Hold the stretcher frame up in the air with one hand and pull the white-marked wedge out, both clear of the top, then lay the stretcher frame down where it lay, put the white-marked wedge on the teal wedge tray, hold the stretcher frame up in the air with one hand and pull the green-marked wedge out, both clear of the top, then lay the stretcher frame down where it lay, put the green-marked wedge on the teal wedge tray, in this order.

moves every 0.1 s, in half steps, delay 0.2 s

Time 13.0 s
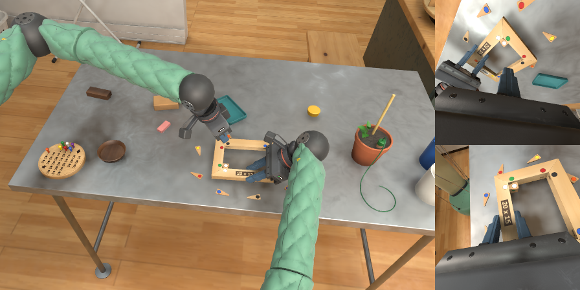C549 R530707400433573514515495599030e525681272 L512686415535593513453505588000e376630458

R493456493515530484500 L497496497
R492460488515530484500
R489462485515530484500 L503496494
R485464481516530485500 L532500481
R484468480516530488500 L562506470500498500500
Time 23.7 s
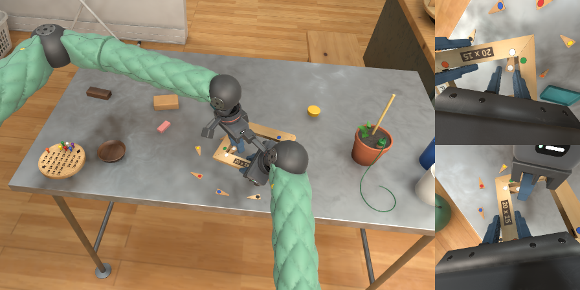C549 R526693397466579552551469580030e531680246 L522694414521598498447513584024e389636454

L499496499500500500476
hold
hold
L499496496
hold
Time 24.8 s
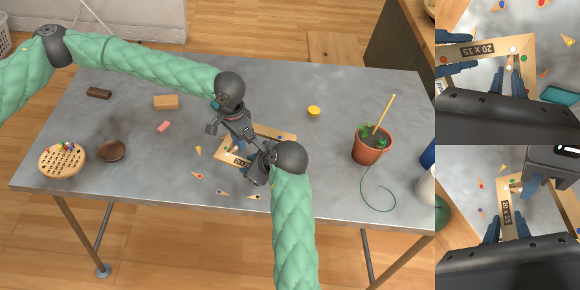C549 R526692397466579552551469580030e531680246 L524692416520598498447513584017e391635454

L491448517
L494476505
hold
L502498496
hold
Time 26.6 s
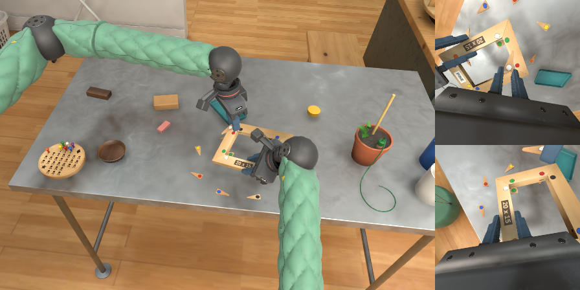C549 R528696399453578541541478589030e530681255 L518680424517599500462506592017e385630455

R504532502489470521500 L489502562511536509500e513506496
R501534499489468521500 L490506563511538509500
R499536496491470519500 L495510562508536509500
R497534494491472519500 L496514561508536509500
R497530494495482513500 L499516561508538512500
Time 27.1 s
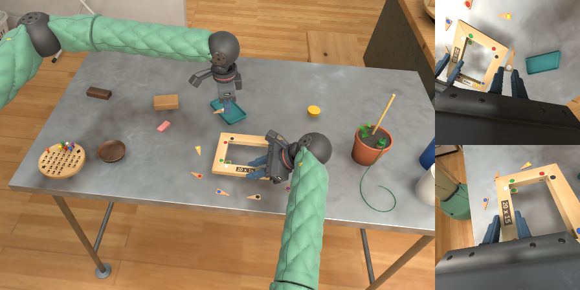C549 R530707400429569515514494599030e523682275 L513680442509599504498496600017e382629456

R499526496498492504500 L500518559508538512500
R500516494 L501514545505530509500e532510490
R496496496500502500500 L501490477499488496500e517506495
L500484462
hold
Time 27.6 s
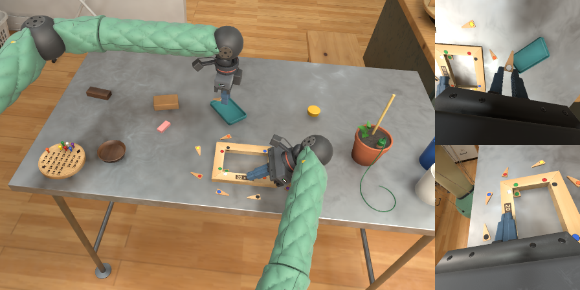C549 R530711400422563505504497600000e520683281 L513684456502600507527492596017e384631456

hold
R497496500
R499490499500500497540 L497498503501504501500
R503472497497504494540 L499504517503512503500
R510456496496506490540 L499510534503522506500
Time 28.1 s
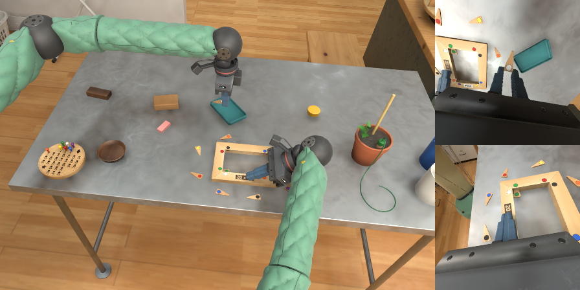C549 R530711400422563505505497600000e520684281 L513683452505600506517493598017e383630456

R520454498496508490538 L501518548505530509500
R521466499498508491500 L502522552507534510500
R514480498 L505528555505536512500
R504492496 L505530555505538512500
L505534553505538512500e545518483
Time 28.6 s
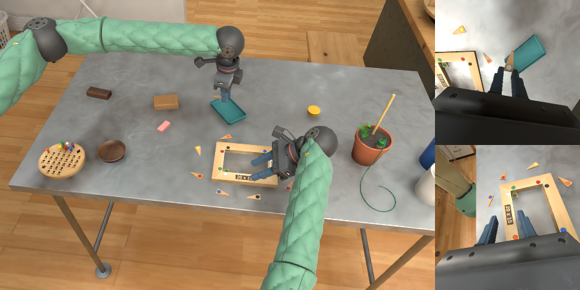C549 R533703400427568507510500600042e522678280 L513687461500600509537492593017e385632456

L505536550504538513500
L505538544504536513500
L503544538502536511500
L502552531502538511500
L501546518502532511500
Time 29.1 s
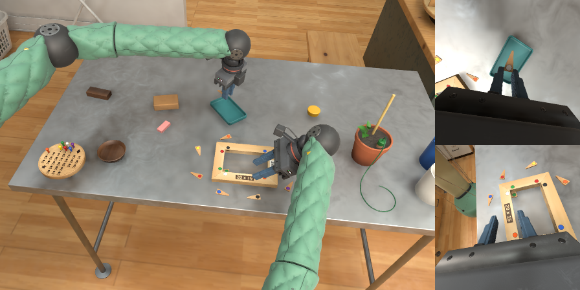C549 R534703400428569508510500599042e523677279 L515697476493599512566496575017e392635453

L500526506
L499504499501504501500
hold
hold
hold
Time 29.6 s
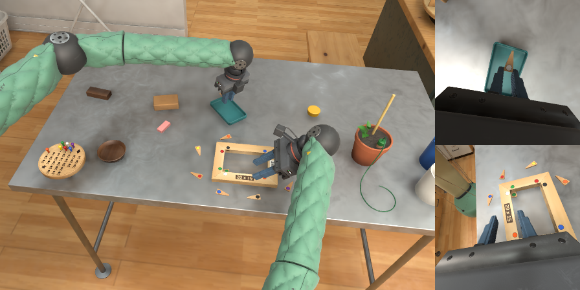C549 R534703400428569508510500599042e523677279 L515707481488598515581500559017e395640452

hold
L500510494
L499524493e527522488
L499534493e527526488
L499530496e522524488
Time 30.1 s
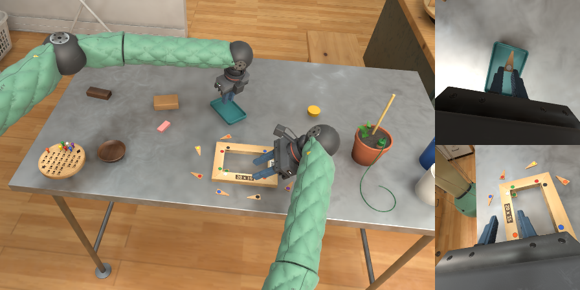C549 R534703400428569508510500599042e523677279 L515709480488598515581500559017e396641452

L499524496
L499516496500502500510
L499506496500502500507
hold
hold
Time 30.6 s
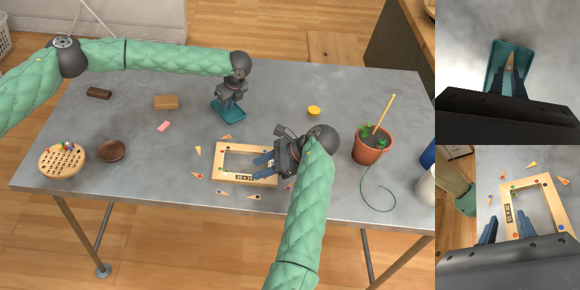C549 R534703400428569508510500599042e523677279 L515716480489598515581500558026e396643452

hold
hold
R489516500 L500468497
R479536501 L499438496500498497476
R479548498499500501500 L499420484500490492500
R486546497 L497426473502482487500e497480500
